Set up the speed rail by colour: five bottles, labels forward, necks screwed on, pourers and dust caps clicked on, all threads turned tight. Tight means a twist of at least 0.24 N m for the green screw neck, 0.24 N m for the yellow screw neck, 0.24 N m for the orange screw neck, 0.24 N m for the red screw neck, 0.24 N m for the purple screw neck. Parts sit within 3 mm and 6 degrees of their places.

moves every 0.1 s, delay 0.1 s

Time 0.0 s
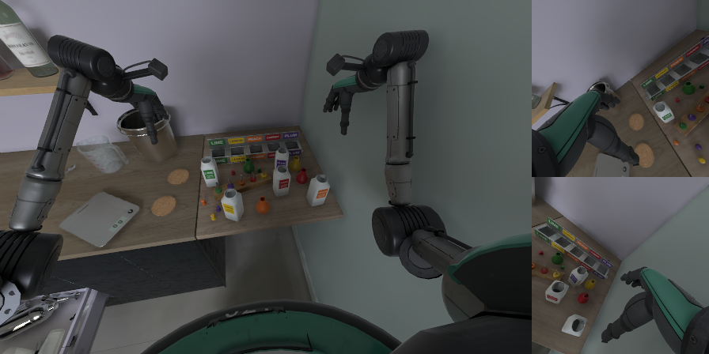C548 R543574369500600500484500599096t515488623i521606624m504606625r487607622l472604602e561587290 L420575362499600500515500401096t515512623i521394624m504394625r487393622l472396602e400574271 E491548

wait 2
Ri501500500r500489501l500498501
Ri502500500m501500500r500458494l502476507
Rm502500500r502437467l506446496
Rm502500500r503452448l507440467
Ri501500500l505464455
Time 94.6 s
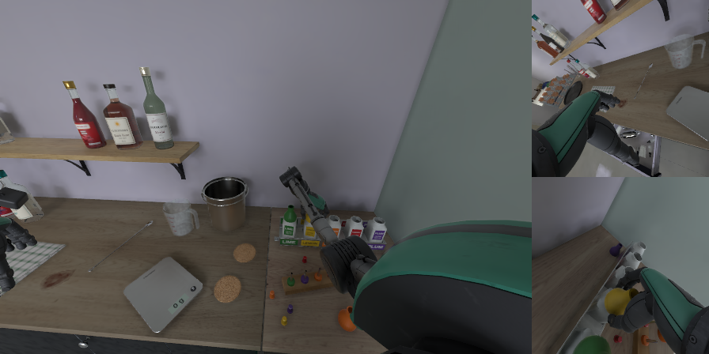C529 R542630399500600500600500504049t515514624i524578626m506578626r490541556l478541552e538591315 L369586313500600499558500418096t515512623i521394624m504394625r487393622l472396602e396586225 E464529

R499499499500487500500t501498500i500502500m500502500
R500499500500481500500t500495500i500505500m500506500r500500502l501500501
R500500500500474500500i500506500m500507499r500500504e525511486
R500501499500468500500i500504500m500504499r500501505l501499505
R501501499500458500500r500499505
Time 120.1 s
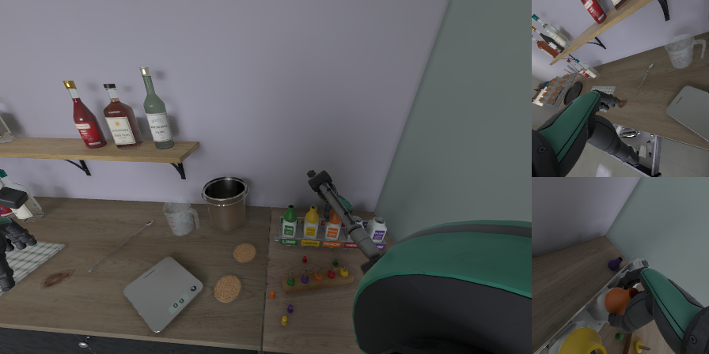C529 R564631397499600500599500512045t515516624i524577625m506576625r490542556l478541551e557593310 L369585313500600499558500418096t515512623i521394624m504394625r487393622l472396602e396586225 E464529

R499498500t501500500i500501500m500501500r500499501l500499501
R499498500500498500500t501499500i500502500
R500499500500492500500t501498500i500502500m500501500
R500499499500486500500t501498500i500502500m500502500
R500499499500480500500t501494500i500505500m500506500r500500502l501500501e520505487
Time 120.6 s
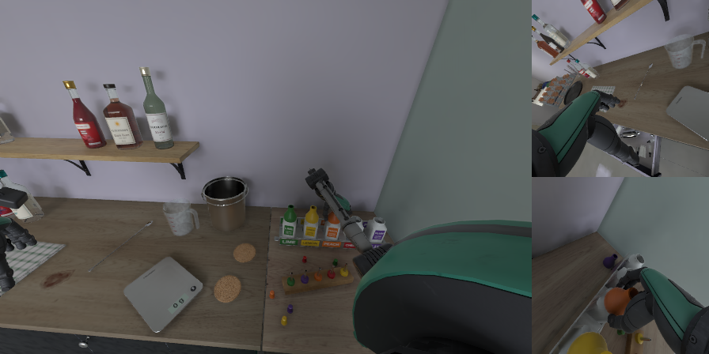C529 R564630397500600500599500516051t515514624i524580625m506579625r490541557l478540552e557594310 L369585313500600499558500418096t515512623i521394624m504394625r487393622l472396602e396586225 E464529

R500500499500475500500t500495500i500504500r500498503l501499504
R501501500500469500500r500499505l501499503
R501501499500460501500m501501500r500500504
R501500499500453501500r500500503l500500502
R500500499500449501500r500500502
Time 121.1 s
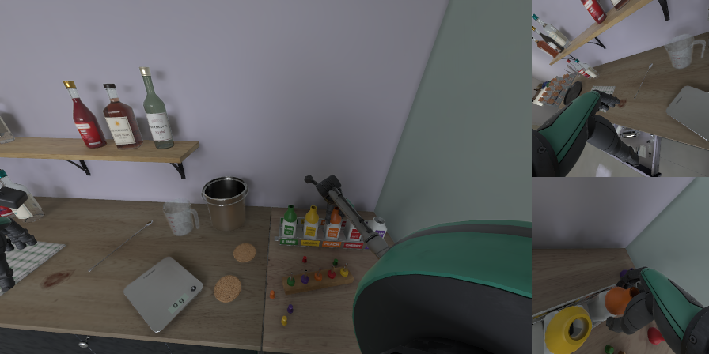C529 R564631397500600499571501571060t515509624i524584625m506584625r490540563l479539556e572595298 L369585313500600499558500418096t515512623i521394624m504394625r487393622l472396602e396586225 E464529

R500500499500449501500r500500502l500500502e536488476
R501500500501449501500
R501499500501448501500r500501502l501500502
R501499500500448501500
R501499501500449501500l500500501
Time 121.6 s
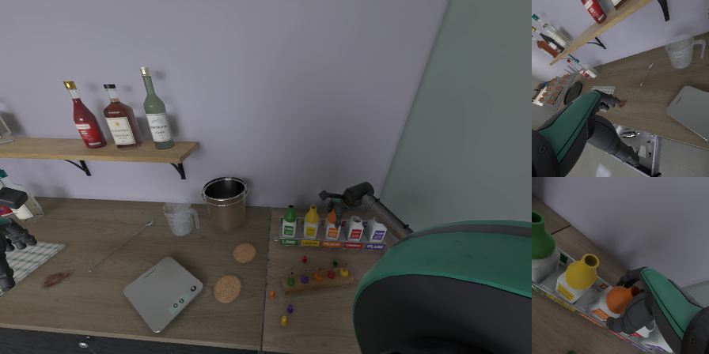C529 R563631396501600499486501599060t515509624i524584625m507584625r490540566l479539559e587587291 L369585313500600499558500418096t515512623i521394624m504394625r487393622l472396602e396586225 E464529

R501499502500449501500
R501499501500450501500t500504500i500496500m500496500
R501499501500457502500t500506500i500495500m500495500
R501499501500468502500i500495500m500495500
R501499500501482501500t500505500i500495500m500495500
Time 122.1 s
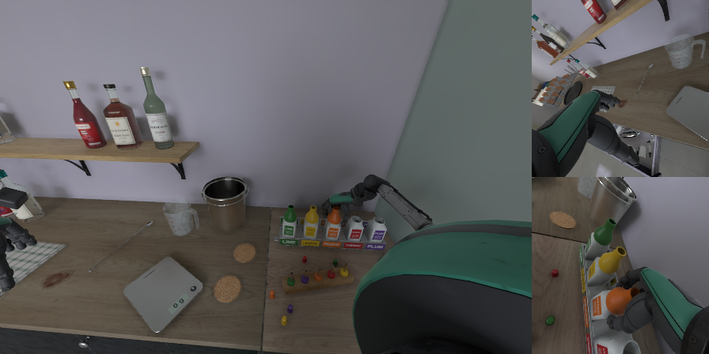C529 R564631397500600499420500560051t515514624i524579625m507579625r490540566l478539559e586579302 L369585313500600499558500418096t515512623i521394624m504394625r487393622l472396602e396586225 E464529

Rt500504500i500495500m500495500
R500499499500499500500t500499500i500499500m500499500
Rt500508499i499497500m500497499r500500499
Rt501517498i499494499m500493498r500500497l501500497
Rt501522496i499491498m499490497
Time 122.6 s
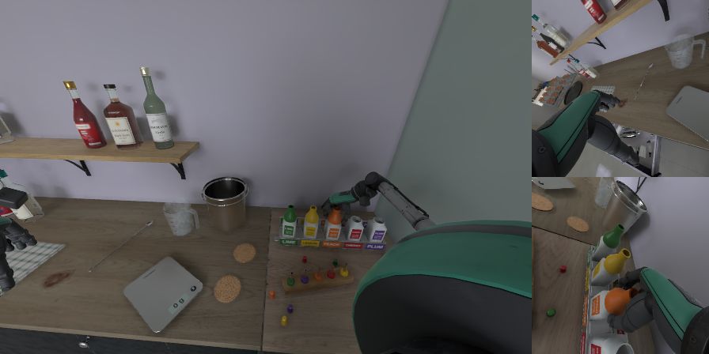C529 R564631397500600500416500555047t515515624i524577625m507577625r490541565l479539559e585579303 L369585313500600499558500418096t515512623i521394624m504394625r487393622l472396602e396586225 E464529

R500500500500505500500i499490498r500500497
R500500500500517500500t501521496i499489498m500488497r500500497l501501497
R500500499500530500500r500500497
R500500499500542499500r500500497l500500498e511511473
R500501499500549499500r500500497l500500498
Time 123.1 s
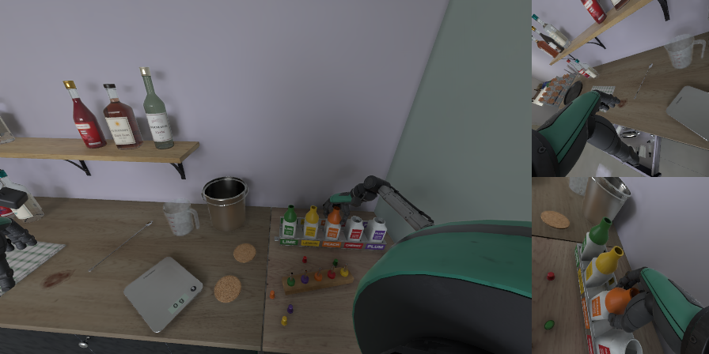C529 R564631397500600499443501582045t515516624i524576625m507577625r490540560l479540554e589582295 L369585313500600499558500418096t515512623i521394624m504394625r487393622l472396602e396586225 E464529

R500501500500551500500
R500501500500552500500t502521496r500501498l500501498
R500501500500553500500
R500501500500555500500
R500501500500555499500r499501499l500501499
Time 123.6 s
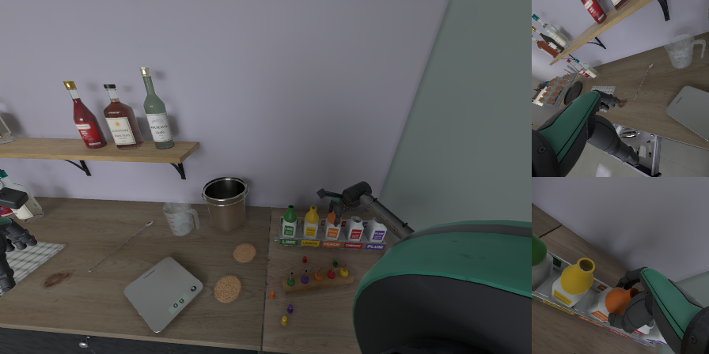C529 R564631397499600500532500595045t515516624i524576625m507577625r491541557l479540552e584590293 L369586313500600499558500418096t515512623i521394624m504394625r487393622l472396602e396586225 E464529

R500501500499555499500
R500501500499555499500
R500501500499553499500m499489497r500501499
R500501500500545499500
R500500500500534499500t501515498i499493499m500492498
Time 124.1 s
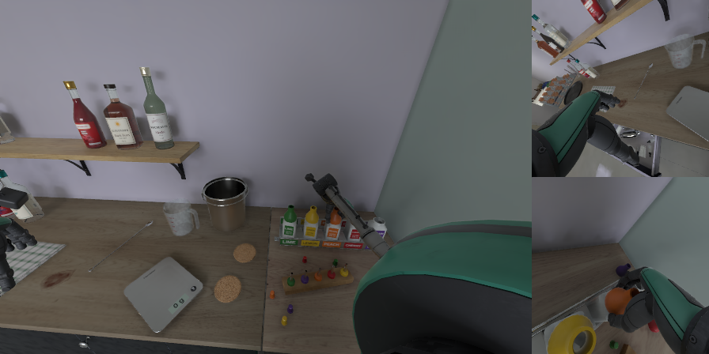C529 R564631397500600500595500531045t515516624i524576625m506576625r490542556l478541551e564593307 L369586313500600499558500418096t515512623i521394624m504394625r487393622l472396602e396586225 E464529

R500500499499519499500t500504500i500498500m500498500
R501499499t500499500i500501500m500501500r500499501
R501499499500498500500t500499500i500501500m500501500
R501499499500492500500t500499500i500502500m500502500
R500500500500486500500t500498500i500502500m500502500
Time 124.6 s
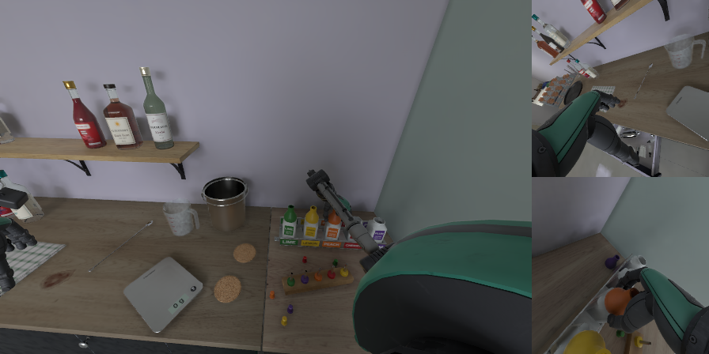C529 R564631397500600499598500519050t515514624i524578625m507578626r490541557l478541551e560592309 L369586313500600499558500418096t515512623i521394624m504394625r487393622l472396602e396586225 E464529

R500499500500480500500t500494500i500506500m500506500r500500502l500499501
R500499500500473500500t500495500r500498503l500499503
R500499500500467501500t500498500r500499506l501497504
R500499499500457501500l501499505e538497474
R500499499500449501500r500499503
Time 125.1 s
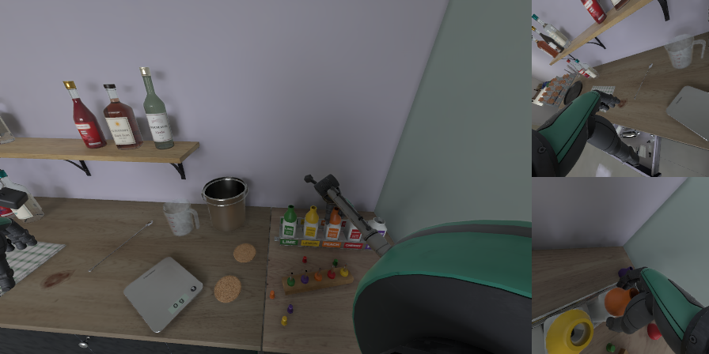C529 R564631397500600499575501566060t515509624i524584625m507584625r490540563l479539556e573593300 L369586313500600499558500418096t515512623i521394624m504394625r487393622l472396602e396586225 E464529

R500499499501445501500r500500502l500500503
R501499499501444501500r500500502
R501499500501445501500l500500502
R501499501500446501500r500500501
R501499501500448501500r500500501
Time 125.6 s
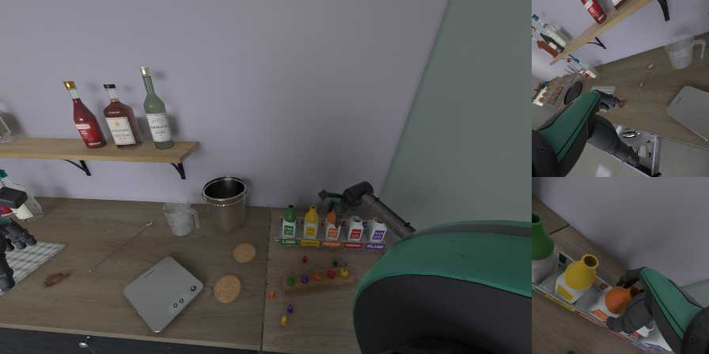C529 R563631396501600499487501599060t515509624i524584625m507584625r490540565l479539559e589585291 L369585313500600499558500418096t515512623i521394624m504394625r487393622l472396602e396586226 E464529

R501499501500449502500t500502500i499498500m500498500
R501499501500455502500t500505500i499494500m500495500
R501498501501462502500m500495500
R501498500501476501500t500504500i500495500m500495500
Rt500504500i500495500m500495500
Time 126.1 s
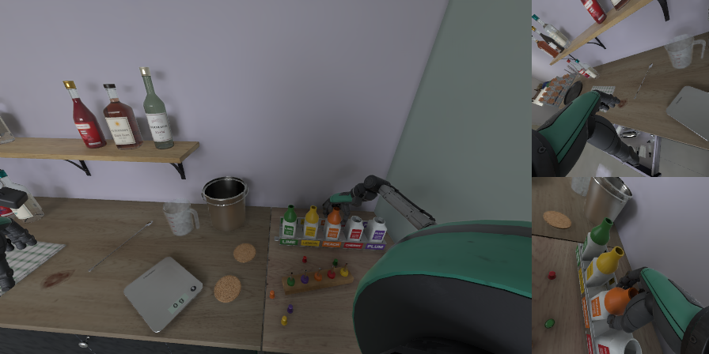C529 R564631397500600500425500566050t515514624i523579625m507579626r490540566l479539559e588579300 L369585313500600499558500418096t515512623i521394624m504394625r487393622l472396602e396586225 E464529

R500500499500498500500t500504500i501500500m500495500
Rt500499500i500501500m500498500
R500500500499510500500t500507499i500497500m500497499r500500499
R500501500499524500500t501515498i499492499m500493498r500500497l500500498
R499501499500537499500t501522496i499489499m499490497l501500497e506514477
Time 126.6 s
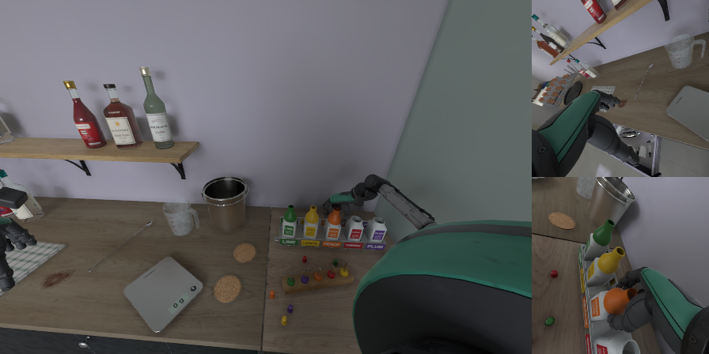C529 R564631397500600499434500575046t515515624i524577625m507576625r490540565l479539559e589580297 L369585313500600499558500418096t515512623i521394624m504394625r487393622l472396602e396586225 E464529

R499501498500546499500r500500497e499520477
R500501499500552500500t502521496i499488498m500488497r500500497l501501497
R500501499500554500500r500500497
R499501500500555499500r500500497l500500498
R499501500500555499500t503521496r500500497l500500498
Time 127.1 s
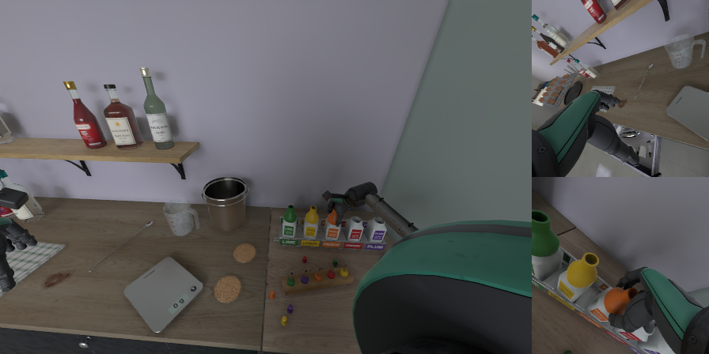C529 R564631397499600500518501598045t514516624i524576625m507576625r490540560l479540554e585589291 L369586313500600499558500418096t515512623i521394624m504394625r487393622l472396602e396586225 E464529

R499501500500555499500
R499501500499555499500t505521496m499488497r500501498l500501498
R499501500499555499500
R500500500499555499500
R501500498499550499500t514521497i497491499m498485496r499501499l500501499
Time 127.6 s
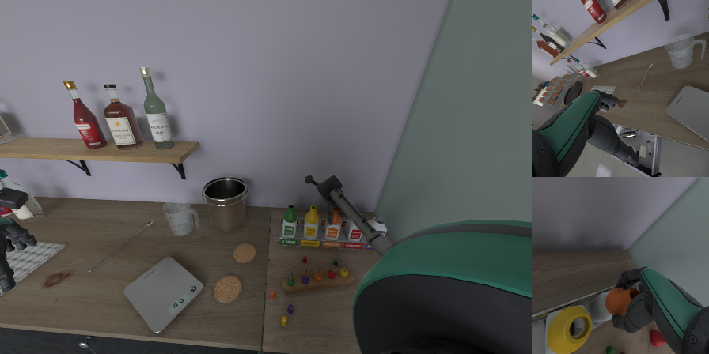C529 R564631397499600501591501542044t506517623i526574625m508578626r491541557l479541552e566594304 L369586313500600499558500418096t515512623i521394624m504394625r487393622l472396602e396586225 E464529

R500500496498542499500t517521497
R499499498499527499500t520521496i497491498m499487496r500501499
hold
R499500503500504500500t520520497i497488498m500492498r500502499
hold
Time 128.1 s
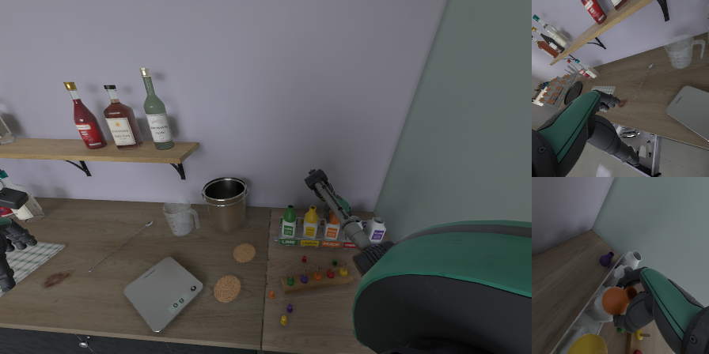C529 R564631397500600500600500504040t506519623i525576625m506573625r490542556l478542551e556592312 L369585313499600500558500418096t515512623i521394624m504394625r487393622l472396602e396586226 E464529

Rt514518497i497489498m499493498
R499499504500499500500t508508500i499495499m500496499r500499500
R499499504500496500500t501500500i501500500m500499500
R498499504500493501500t501499500i501501500m500501500
R498499504500490501500t502498500i500502500m500501500
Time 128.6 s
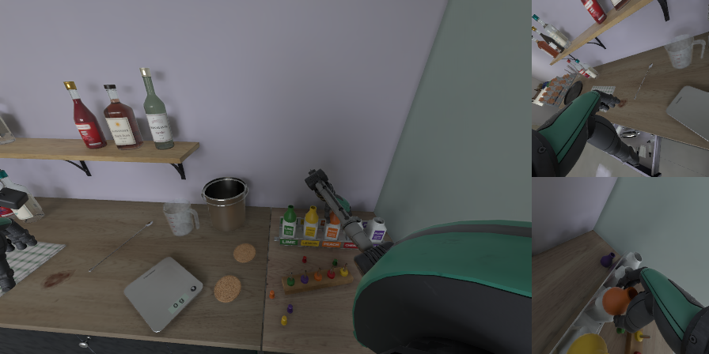C529 R564631397500600500600500509043t504518623i525578626m506574625r490542556l478542551e557592311 L369586313500600499558500418096t515512623i521394624m504394625r487393622l472396602e396586226 E464529

R499499503500490500500t502498500i500502500m501502500
R499499502500492500500t502496500i500503500m501503500
R499495501t506491501i500507500m501509500r500498503l500498504
R499488501t508492501i499505500m501509499r500499506l500499503
R500482500500499500500t506496501i499502500r500499504l501499506
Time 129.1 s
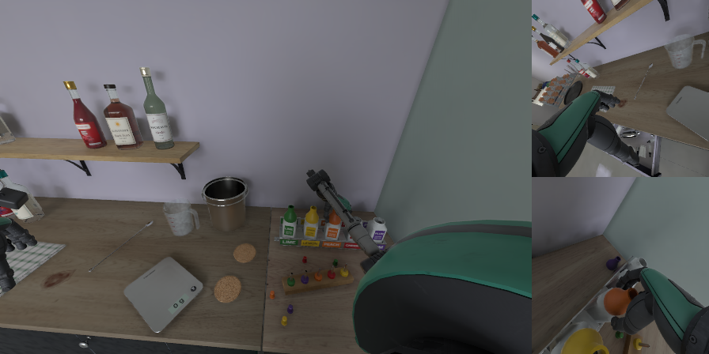C529 R564629397500600500598500519060t511509624i525585626m507584625r490540559l478540554e559593309 L369586313500600499558500418096t515512623i521394624m504394625r487393622l472396602e396586225 E464529

R500479500t504503500i499499500m500499500r500500507l501499506
R500478499500495500500t502510500i500493500m500491501
R501478498500491500500t502511500i500489500m500488501
R507481492500487500500t501505500i500495500m500495500e522499490
R514484485500485501500t500503500i500495500m500496500
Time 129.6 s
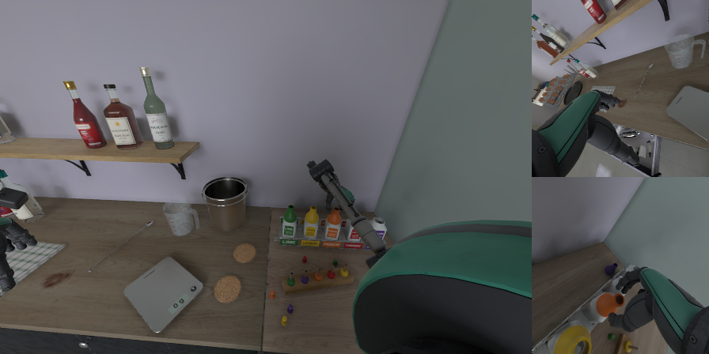C529 R565618396500600500595500530043t515518624i524576626m507576626r490540566l479539560e565591308 L369586313500600499558500418096t515512623i521394624m504394625r487393622l472396602e396586225 E464529

R519488478499483501500t500499500i500498500
R521490475499482500500t500505499i499495499m499495499r500500499l500500499
R522491473500482500500t500502500i500499500m500499500r499500500l500500499
R522491473500482500500t500505499i500497499m500497499
R522491473500482500500t500499500i500501500m500501500r500500501l500500501
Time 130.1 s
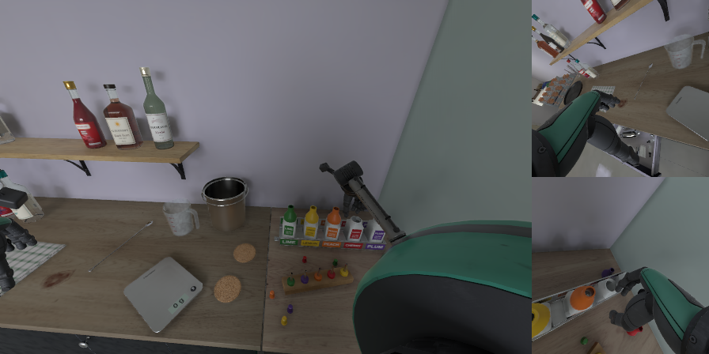C529 R575613383500600500581500559035t515522624i524572625m506572625r490540566l479539559e580594291 L369585313500600499558500418096t515512623i521394624m504394625r487393622l472396602e396586225 E464529

R521491474500482500500
R522492474500482500500t500498501
R522492473499482500500
R523491473499482500500e511500465
R522491474500482500500
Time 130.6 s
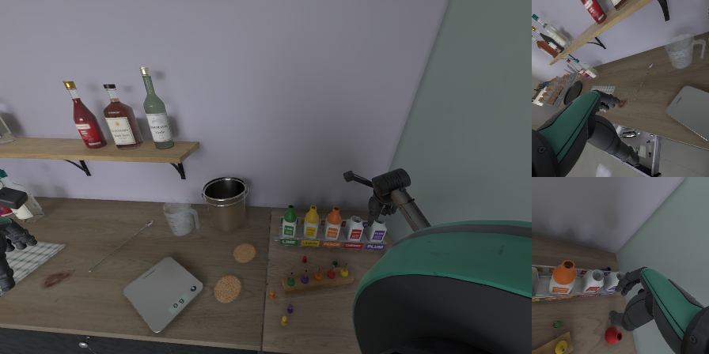C529 R586609369500600500557500582038t515520624i523573625m506573625r490540566l479539560e587596273 L369586313500600499558500418096t515512623i521394624m504394625r487393622l472396602e396586225 E464529

R522492474500482500500
R522492473500482500500
R522491473500482500500
R522491474500482500500
R521492475499482500500
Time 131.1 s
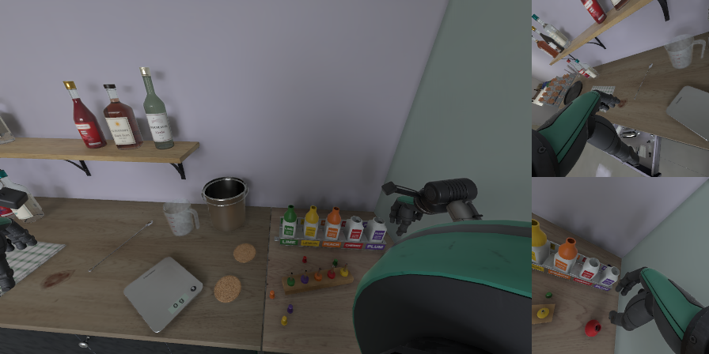C529 R598604356500600500528500596038t515520624i523573625m506573625r490540566l479539560e588595257 L369586313500600499558500418096t515512623i521394624m504394625r487393622l472396602e396586225 E464529

R520493477499484500500
R516494482500487500500
R511496487500491500500
R506498493500495500500
hold
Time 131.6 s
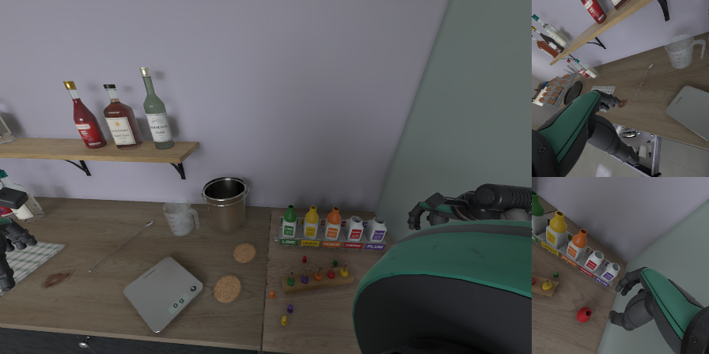C529 R605602347500600500508500600038t515520624i523573625m506573625r490540566l479539560e589594252 L369585313500600499558500418096t515512623i521394624m504394625r487393622l472396602e396586225 E464529

hold
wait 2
L500500500
R500504500e501504501 L500504500e501505501
R500510500e500511502 L500510500e501512502
R500517500499500500500e498520503 L500518500e501519502
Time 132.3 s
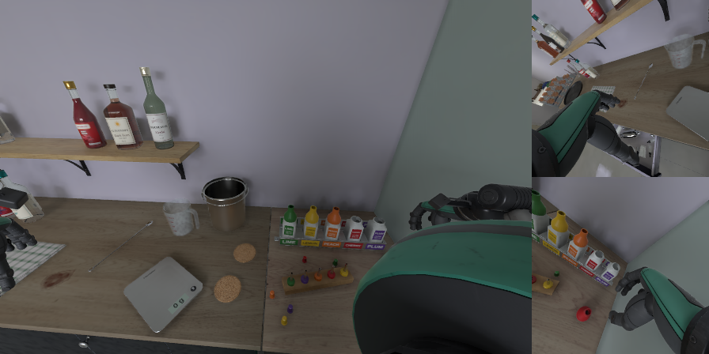C529 R605602347500600500507500600038t515520624i523573625m506573625r490540566l479539560e589595252 L369586313500600499558500418096t515512623i521394624m504394625r487393622l472396602e396588225 E464529

R499522500e497524504 L500522500e501523502
R500526500e495526502 L500527500e501526500
R500526500e496526501 L500526500e500526500
R500522500e497524502 L499523500e499524502
R500520500e498523502 L499520500e499523503
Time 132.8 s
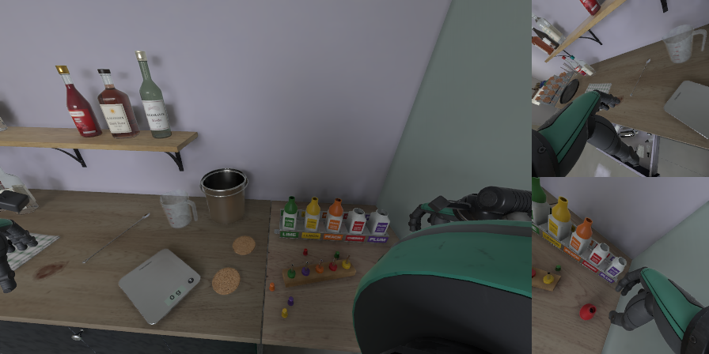C530 R606603346500600499507501600038t515520624i523573625m506573625r490540566l479539560e588596251 L370587312500600499558500418096t515512623i521394624m504394625r487393622l472396602e398589224 E464529

R500520500e498523502 L500520500e499523503
R500521500e498523502 L500521500e499524503
R500522500e498523502 L500522500e499524503
R500521500e497523502 L500522500e498524503
R500522500e497523502 L500522500e498524502
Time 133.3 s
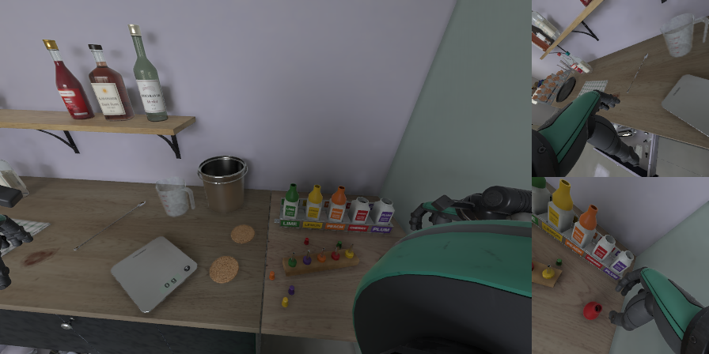C531 R608602344500600499507501600038t515520624i523573625m506573625r490540566l479539560e588596250 L371587309500600499558500418096t515512623i521394624m504394625r487393622l472396602e399590223 E464529

R500521500e497522502 L500521500499500500500e498524503
R500521500e497522502 L500521500e498524503
R500521500e497522502 L500521500e498524503
R500521499e497522501 L500521500e498525502
R500519499e497522502 L500518499e498524503
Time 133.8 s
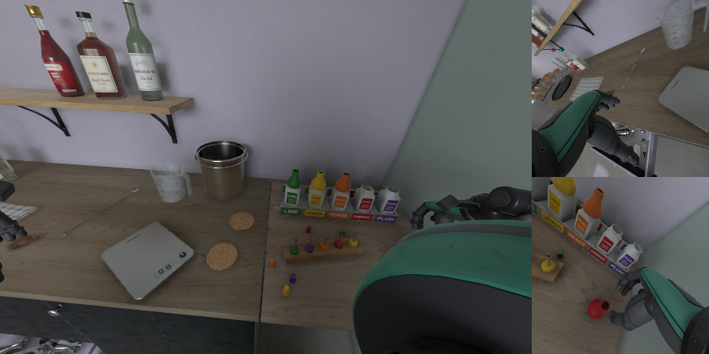C533 R610601340500600499508501600038t515520624i523573625m506573625r490540566l479539560e589596247 L373586306500600498558499418096t515512623i521394624m504394625r487393622l472396602e400590221 E464529

R500515500e498521504 L500514499e497523505
R500510500e499516504 L500508499501500500500e497516505
L500502500
hold
hold
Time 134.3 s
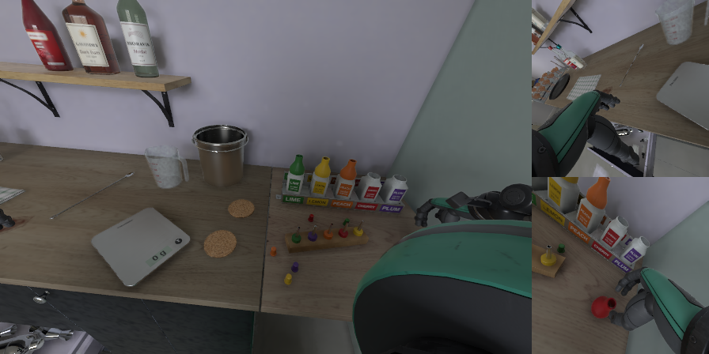C534 R612598337500600500508500600038t515520624i523573625m506573625r490540566l479539560e590593245 L376582303499600500558500418096t515512623i521394624m504394625r487393622l472396602e401588220 E464529

R500501499
hold
R499502500
R500505500
R500510500
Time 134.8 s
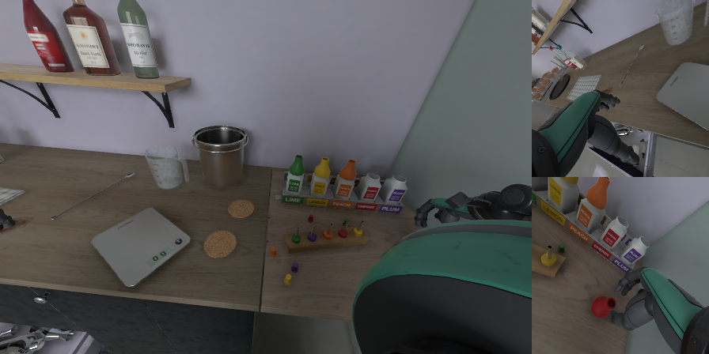C534 R612599337500600499508501600038t515520624i523573625m506573625r490540566l479539560e590594245 L375582304500600499558500418096t515512623i521394624m504394625r487393622l472396602e401589220 E464529

R500515499
R500518499501500501500t500505500i500497500m500497500
R500516500t500506500i500496500m500496500
R500511500t500505500i500496500m500496500
R500505500t500505500i500496500m500496500 L500500500
